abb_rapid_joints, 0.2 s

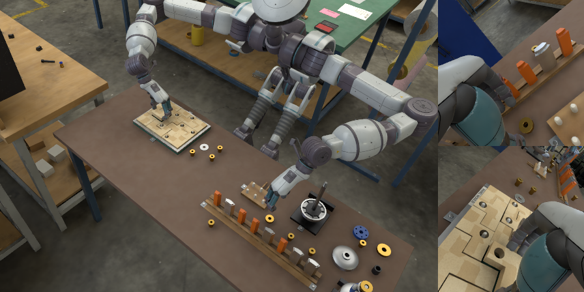R joints 132 74 -110 114 120 -57 -60, 589 -292 63, 0 0 -100, 3 100 0, 64, tips 22 11 153, 30 95 154, 6 96 154. L joints 145 84 -116 117 73 -52 29, 671 433 115, 0 0 -100, -98 17 0, 49, tips 21 -23 153, 30 -92 155, 5 -92 155. Torso joints 350. Base. Camera 1453 704 1243, -55 -40 -73, -64 77 6
T_ROB_R: MoveAbsJ [132.3,73.7,-109.7,114.2,120.3,-57.1,-60.4], vmax, fine, tool0;
T_ROB_R: g_MoveTo 63.7;
T_ROB_R: Set_thumb [21.8,11.1,153.1];
T_ROB_R: Set_index [29.9,94.7,154.5];
T_ROB_R: Set_middle [5.9,95.7,154.4];
T_ROB_L: MoveAbsJ [145.3,83.7,-116.0,117.1,73.4,-52.1,29.4], vmax, fine, tool0;
T_ROB_L: g_MoveTo 48.5;
T_ROB_L: Set_thumb [21.2,-23.2,153.2];
T_ROB_L: Set_index [29.7,-92.1,155.1];
T_ROB_L: Set_middle [5.3,-92.3,154.5];
Set_torso [349.9];
Set_base [0.0,0.0,0.0];

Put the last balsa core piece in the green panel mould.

T_ROB_R: MoveAbsJ [131.5,73.6,-109.8,114.1,119.9,-56.4,-60.8], vmax, fine, tool0;
T_ROB_R: g_MoveTo 49.2;
T_ROB_R: Set_thumb [22.6,25.4,152.2];
T_ROB_R: Set_index [29.8,85.7,153.4];
T_ROB_R: Set_middle [6.0,90.0,153.3];
T_ROB_L: g_MoveTo 48.7;
T_ROB_L: Set_thumb [21.1,-23.4,153.2];
T_ROB_L: Set_index [29.6,-91.9,155.0];
T_ROB_L: Set_middle [5.4,-92.4,154.5];
Set_base [0.0,0.1,0.0];
